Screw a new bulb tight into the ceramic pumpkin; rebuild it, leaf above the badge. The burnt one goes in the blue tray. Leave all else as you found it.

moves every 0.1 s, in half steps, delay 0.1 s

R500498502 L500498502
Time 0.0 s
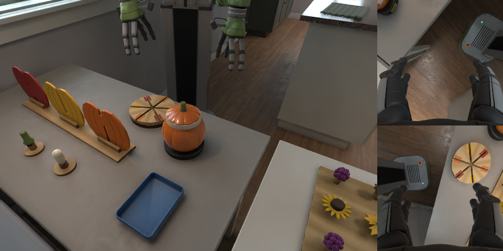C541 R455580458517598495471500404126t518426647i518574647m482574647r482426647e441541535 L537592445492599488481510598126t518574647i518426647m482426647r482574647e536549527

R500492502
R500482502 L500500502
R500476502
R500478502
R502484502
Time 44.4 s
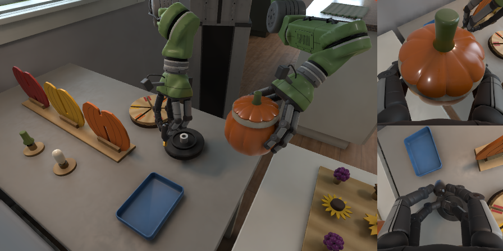C541 R486600358488594467451523584020t518482646i518518646m482507643r482494643e481551454 L539590349435572477467500594122t519570647i518432647m482433647r482568647e578552440

R489498461482592469500m500499499 Li503548502m503536502r503451501
R487500460484594470500 Li503548501m503536502r503451501
R487500460484594470500 Li503548501m503536502r503451501
R487500460483594467500 Li503548502m503536502r503451501
R487502460483592467500 Li503548502m503536502r503451501
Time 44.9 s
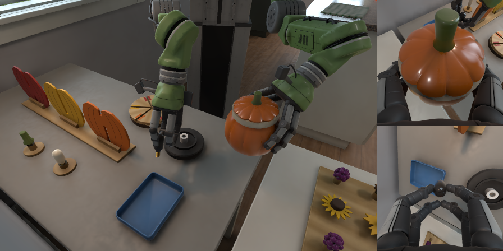C541 R483600346485592465540538584020t518482646i518518646m482508643r482494643e482552444 L540590349435572477467500594122t519570647i518432647m482433647r482568647e578552440

R487504460484592470500 Li503548502m503536502r503451501
R487504460484594470500 Lt498480504i503548502m503536503r503451501
R487504460482594471500 Li503548502m503536503r503451501
R487504460480594471500 Li503548502m503536502r503451501
R489506461479592472500 Lt498481504i503548502m503536502r503451501
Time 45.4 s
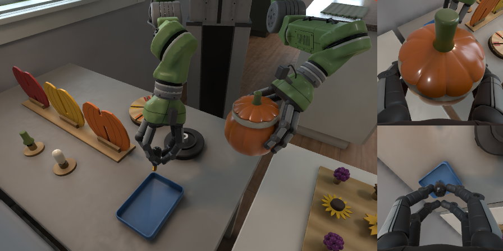C541 R480602334480592465595526515020t518482646i518518646m482508643r482494643e483551433 L540590349435572477467500594122t518570647i518432647m482433647r482568647e578552440

R489508461479592472500 Li503548502m503536503r503451501
R491506463481584475500 Li503548502m503536503r503451501
R491504470481572479500 Li503548502m503536502r503451501
R494504479486554485500 Li503548502m503536502r503451501
R495502488490534491500 Li503548502m503536502r503451501
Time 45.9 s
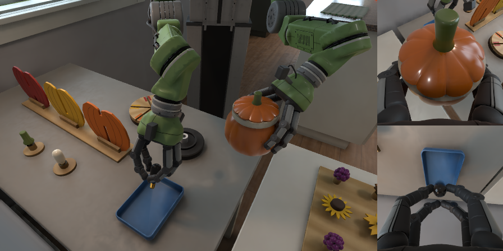C541 R477604325475591467584503446020t518482646i518518646m482508643r482494643e484548423 L540590349435572477467500594122t518570647i518432647m482433647r482568647e578552440

R497498495494516494500 Li503548502m503536503r503451501
R499498502497506497500 Li503548502m503536503r503450501
Li503548502m503536503r503450501
Li503548502m503536502r503450501
R497498501 Li503548502m503536502r503450501
R490510491 Li503548502m503536503r503450501
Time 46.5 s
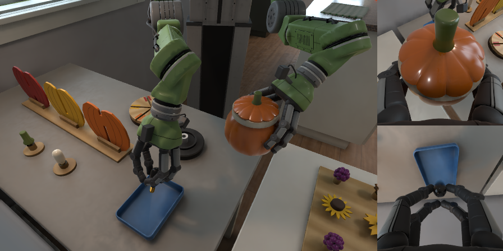C541 R477604324475591466580500439020t518482646i518518646m482508643r482494643e484548422 L540590349435572477467500594122t518570647i518432647m482433647r482568647e578552440

R479524479 Li503548502m503536503r503450501
R477534474 Li503548502m503536503r503450501
R476540476 Li503548502m503536502r503450501
R483542482 Li503548502m503536502r503450501
R490540493 Li503548502m503536503r503450501
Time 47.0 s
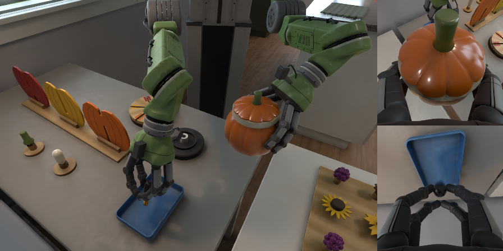C541 R472613318475591467580500439020t518482646i518518646m482508643r482494643e482545415 L539590349435572477467500594122t518570647i518432647m482433647r482568647e578552440

R501532504 Li503548502m503536503r503450501
R508522515 Li503548502m503536503r503450501
R512518521 Li503548502m503536502r503450501
R512524521 Li503548502m503536502r503450501
R512528516 Li503548502m503536503r503450501
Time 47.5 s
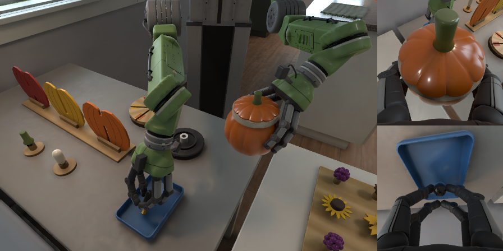C541 R473621320475591466580500440020t518482646i518518646m482508643r482494643e483547416 L540590349435572477467500594122t518570647i518432647m482433647r482568647e578552440

R508526513 Li503548502m503536503r503450501
R504516508 Li503548502m503536503r503450501
Li503548502m503536503r503450501
Li503548502m503536503r503450501
Li503548502m503536503r503450501
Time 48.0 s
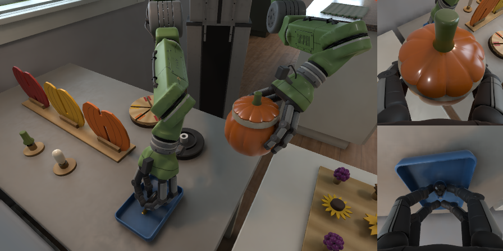C541 R475626321475591466580500440019t518482646i518518646m482508643r482494643e484547417 L540590349435572477467500594122t518570647i518432647m482433647r482568647e578552440

Rt500507498i500490497 Li503548502m503536503r503450501
R499498504500502500500t500503499i500496499m500499500r500501500 Li503548502m503536503r503450501
Rt500499500i500501500m500501500r500499500 Li503548502m503536503r503450501
Rt500499500i500501500 Li503548502m503536503r503450501
R499496502500498500500t500498500i500502500m500502500r500498500 Li503548502m503536503r503450501
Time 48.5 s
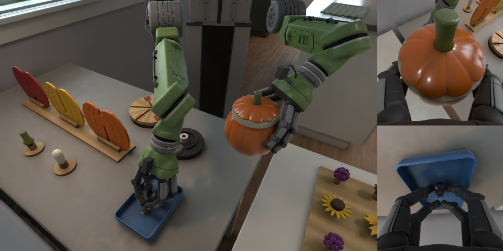C541 R474626322474591466579500439023t518481647i518520647m482509643r482493643e484547417 L540590349435572477467500594122t518570647i518432647m482433647r482568647e578552440

R499480502t500498500i500502500m500503500r500497500 Li503548502m503536503r503450501
R499458502t500496500i500504500m500506501r500494501 Li503548502m503536503r503450501
R485442508503488503500t500493500i500507500m500513502r500485502 Li503548502m503536503r503450501
R464436514508472509500t500495500i500505500m500513503r500485503 Li503548502m503536503r503450501
R436446522514448517500m500511502r500488502 Li503548502m503536503r503450501
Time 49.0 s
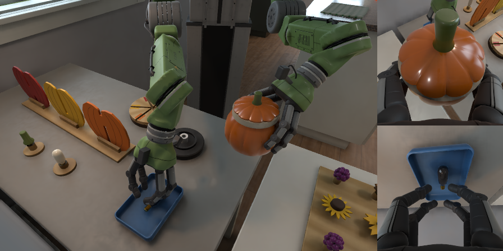C541 R471615323475591466585504448035t518474647i518526647m482520645r482481645e482549421 L540590349435572477467500594122t518570647i518432647m482433647r482568647e578552440

R411458528519426525500r500493501 Li503548502m503536503r503450501
R398470537524416531500m500503501 Li503548502m503536503r503450501
R399476541525412533500m500502501 Li503548502m503536503r503450501
R402482544526412536500 Li503548502m503536503r503450501
R408484546528414536500 Li503548502m503536503r503450501
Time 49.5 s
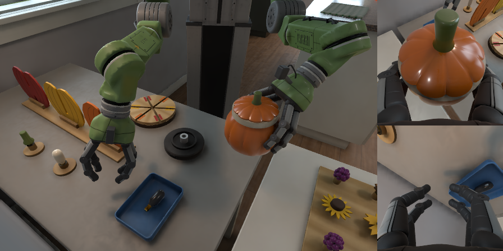C541 R446607332476591467592532523036t518474647i518526647m482526647r482474646e473551429 L539590349435572477467500594122t518570647i518432647m482433647r482568647e578552440

R411488549532414531500 Lt499481504i503548502m503536503r503450501
R412490552539412523500 Li503548502m503536503r503450501
R412496554543410510500 Li503548502m503536503r503450501
R413498554545410497500 Li503548502m503536503r503450501
R425500550541420490500 Li503548502m503536503r503450501
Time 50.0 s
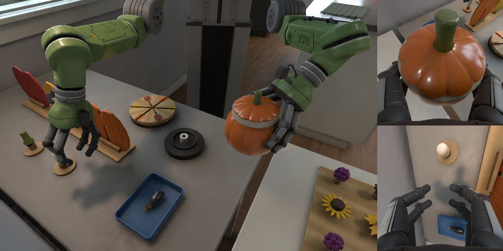C541 R422605346485597483538522590036t518474647i518526647m482526647r482474646e463546427 L540590349435572477467500594122t519570647i518432647m482433647r482568647e578552440

R440500542535432484500 Li503548502m503536503r503450501
R459500531526450485500 Li503548502m503536503r503450501
R474500521516468490500 Li503548502m503536503r503450501
R489498513508484494500 Li503548502m503536503r503450501
Li503548502m503536503r503450501
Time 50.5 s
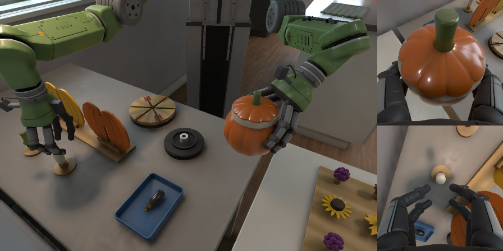C541 R412606354500600500499500600036t518474647i518526647m482526647r482474646e452537419 L539590349435572477467500594122t519570647i518432647m482433647r482568647e578552440

R501496503 Li503548502m503536503r503450501
Li503548502m503536503r503450501
Li503548502m503536503r503450501
Li503548502m503536503r503450501
Li503548502m503536503r503450501
R504498501 Li503548502m503536503r503450501
Li503548502m503536503r503450501
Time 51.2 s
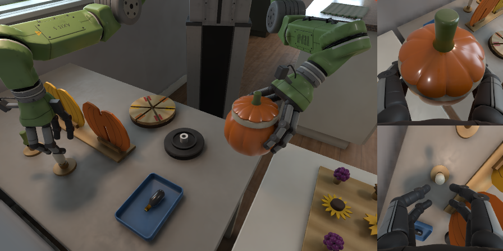C541 R412606353500600500499500600036t518474647i518526647m482526647r482474646e452537419 L539590349435572477467500594122t519570647i518432647m482433647r482568647e578552440

Li503548502m503536503r503450501
Li503548502m503536503r503450501
Li503548502m503536503r503450501
R499504504 Li503548502m503536503r503450501
R494520505 Li503548502m503536503r503450501
R492534506 Li503548502m503536503r503450501
R494538505 Li503548502m503536503r503450501
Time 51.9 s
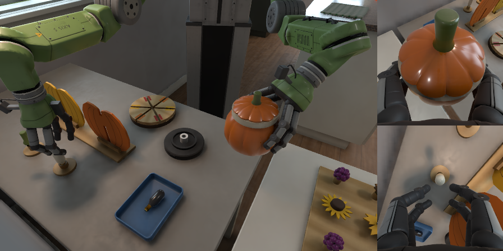C541 R411609354500600501499499600036t518474647i518526647m482526647r482474646e451538419 L539590349435572477467500594122t519570647i518432647m482433647r482568647e578552440

R499538504 Li503548502m503536503r503450501
R501536503 Li503548502m503536503r503450501
R501526503 Li503548502m503536503r503450501
R503512503 Li503548502m503536503r503450501
Li503548502m503536503r503450501
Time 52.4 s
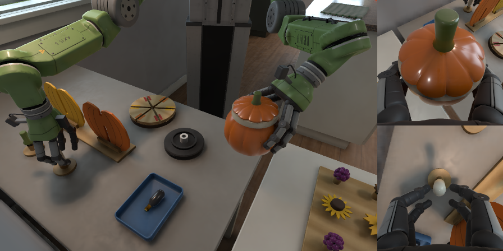C541 R411619354500600501499499600036t518474647i518526647m482526647r482474646e450538418 L539590349435572477467500594122t519570647i518432647m482433647r482568647e578552440

R501498503 Li503548502m503536503r503450501
Li503548502m503536503r503450501
Rt500504500i500496500m500495500r500504500 Li503548502m503536503r503450501
Rt500510500i500490500m500489500r500509500 Li503548502m503536503r503450501
Rt500512500i500488500m500488500r500511500 Li503548502m503536503r503450501
Rt500508500i500492500m500492500 Li503548502m503536503r503450501
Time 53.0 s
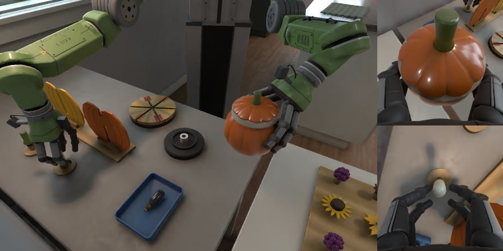C541 R411619354500600500499500600025t518480647i518521647m482520647r482479646e451539418 L539590349435572477467500594122t519570647i518432647m482433647r482568647e578552440

Rt500504498i500493497m500494497r500505498 Li503548502m503536503r503450501
Rt500510495i500483492m500487493r500512494 Li503548502m503536503r503450501
Rt500516492i500474488m500479489r500520490 Li503548502m503536503r503450501
Rt500518492r500518491 Li503548502m503536503r503450501
R501490503t500519492i500474489m500487494r500514494 Li503548502m503536503r503450501
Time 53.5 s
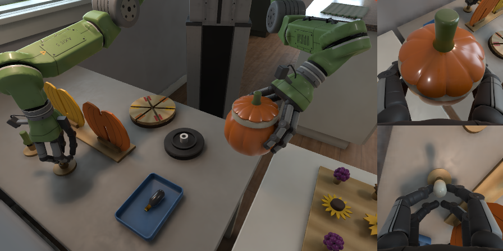C541 R411619354500600500499500600019t518483646i518518646m482505641r482493642e451539418 L539590349435572477467500594122t519570647i518432647m482433647r482568647e578552440

R501470503 Li503548502m503536503r503450501
R507452498497496501500 Li503548502m503536503r503450501
R518446489492486506500 Li503548502m503536503r503450501
R538450474487474515500 Li503548502m503536503r503450501
R563462455479458525500 Li503548502m503536503r503450501
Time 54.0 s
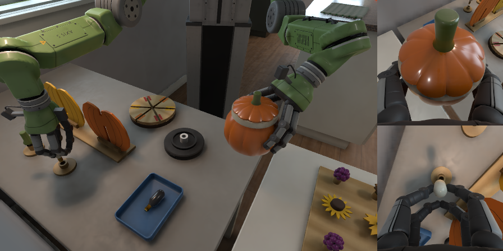C541 R413609352497600496492504600019t518483646i518518646m482505642r482494642e455540421 L539590349435572477467500594122t519570647i518432647m482433647r482568647e578552440

R583472443476442534500 Li503548502m503536503r503450501
R600476444480434538500 Li503548502m503536503r503449501
R610476457484432537500 Li503548502m503536503r503450501
R615480480490430530500 Li503548502m503536503r503450501
R619486502499432523500 Li503548502m503536503r503450501
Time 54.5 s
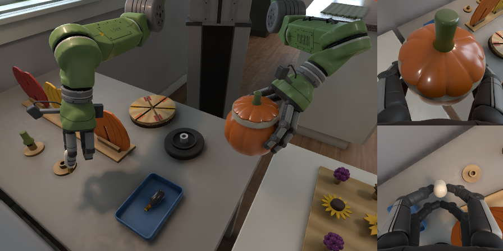C541 R437602338476593471438508578019t518483646i518518646m482505642r482494642e472548432 L539590349435572477467500594122t519570647i518432647m482433647r482568647e578552440

R617490521507434519500 Li503548502m503536503r503450501
R614494536510436514500 Li503548502m503536503r503450501
R608496549516438509500 Li503548502m503536503r503450501
R602498562523438507500 Li503548502m503536503r503450501
R592500573528440505500 Li503548502m503536503r503450501
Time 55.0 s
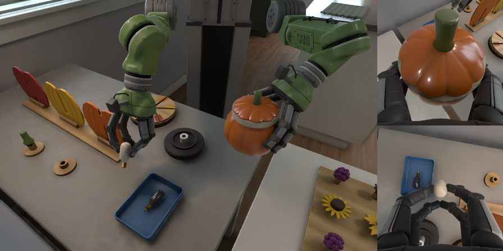C541 R468600346481592466404491528019t518483646i518518646m482505642r482494642e480550445 L539590349435572477467500594122t519570647i518432647m482433647r482568647e578552440

R582504587532444500500 Li503548502m503536503r503450501
R570506596535446494500 Li503548502m503536503r503450501
R560508597536450493500 Li503548502m503536503r503450501
R551508590534458492500 Li503548502m503536503r503450501
R540506573528466492500 Li503548502m503536503r503450501
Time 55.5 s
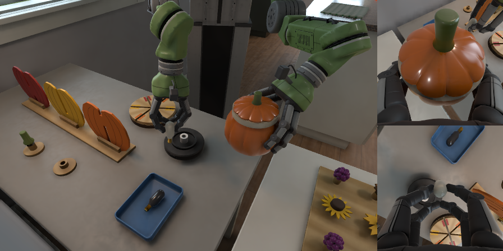C541 R488601369495599488403492476019t518483646i518518646m482505642r482494642e481547454 L539590349435572477467500594122t519570647i518432647m482433647r482568647e578552440

R528504551519476492500 Li503548502m503536503r503450501
R515504532513488493500 Li503548502m503536503r503450501
R506502514508496496500 Li503548502m503536503r503450501
Li503548502m503536503r503450501
R499498502 Li503548502m503536503r503450501
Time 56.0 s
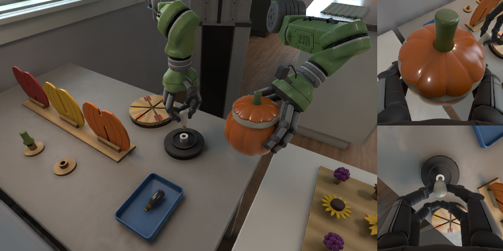C541 R494602379500600500408500460019t518483646i518518646m482505642r482494642e481546455 L540590349435572477467500594122t519570647i518432647m482433647r482568647e578552440

Li503548502m503536503r503450501
Li503548502m503536503r503450501
Li503548502m503536503r503450501
Li503548502m503536503r503450501
R499500504 Li503548502m503536503r503450501
Li503548502m503536503r503450501
Li503548502m503536503r503450501
R499498502 Li503548502m503536503r503450501
Li503548502m503536503r503450501
R497512501 Li503548502m503536503r503450501
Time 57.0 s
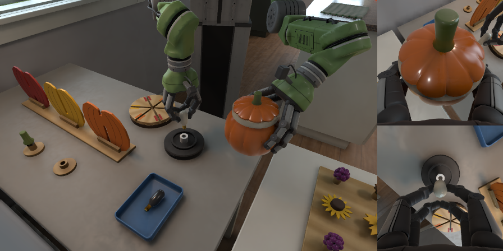C541 R494602379500600500408500461019t518483646i518518646m482505642r482494642e481546455 L539590349435572477467500594122t519570647i518432647m482433647r482568647e578552440

R497530501 Li503548502m503536503r503450501
R497534501 Li503548502m503536503r503450501
R499528502 Li503548502m503536503r503450501
R499520502 Li503548502m503536503r503450501
R499514502 Li503548502m503536503r503450501
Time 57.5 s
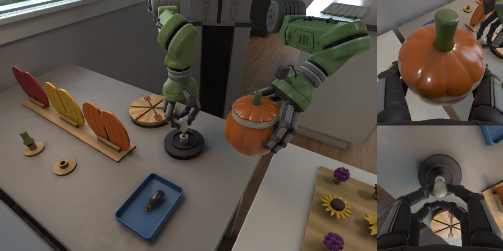C541 R493609379500600501408501461019t518483646i518518646m482505642r482494642e481548455 L539590349435572477467500594122t519570647i518432647m482433647r482568647e578552440

R499510502 Li503548502m503536503r503450501
R499510504 Li503548502m503536503r503450501
R499508504 Li503548502m503536503r503450501
Li503548502m503536503r503450501
Li503548502m503536503r503450501
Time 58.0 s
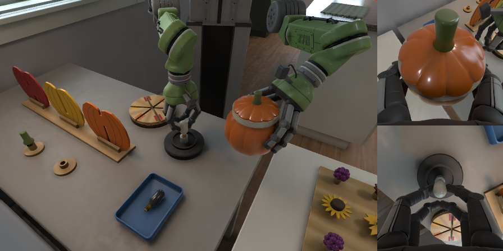C541 R493612379500600500408500460019t518483646i518517646m482505642r482494642e481549455 L540590349435572477467500594122t519570647i518432647m482433647r482568647e578552440

Li503548502m503536503r503450501
Li503548502m503536503r503450501
R499502502500510500500 Li503548502m503536503r503450501
R501502503500522500500 Li503548502m503536503r503450501
R505502504500542500500 Li503548502m503536503r503450501
R508502502500564500500 Li503548502m503536503r503450501
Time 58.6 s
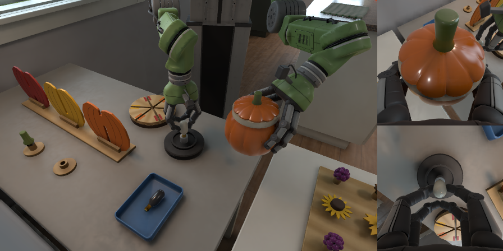C541 R494612379501600500403500476019t518483646i518517646m482505642r482494642e481549456 L540590349435572477467500594122t519570647i518432647m482433647r482568647e578552440

R512502502502586501500 Li503548502m503535503r503450501
R515502499502606501500 Li503548502m503535503r503450501
R514502494500616500500 Li503549502m503536503r503450501
R513502492500618500500 Li503549502m503536503r503450501
R512502489500618500500 Li503549502m503536503r503450501
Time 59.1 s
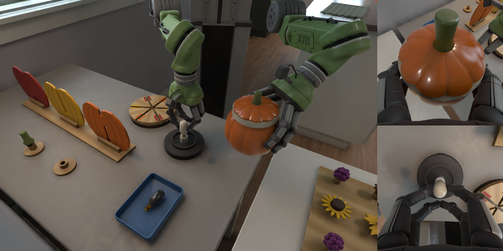C541 R498612378500600500424500565019t517483646i518517646m482505642r482494642e481552454 L540590349435572477467500594122t519570647i518432647m482433647r482568647e578552440

R509502486500618500500 Li503548502m503535503r503450501
R505502485500618500500 Li503548502m503535503r503450501
R501502484500618500500 Li503548502m503535503r503450501
R497502484500618500500 Li503548502m503536503r503450501
R493502483501620498500t501519492i499474489 Li503548502m503536503r503450501
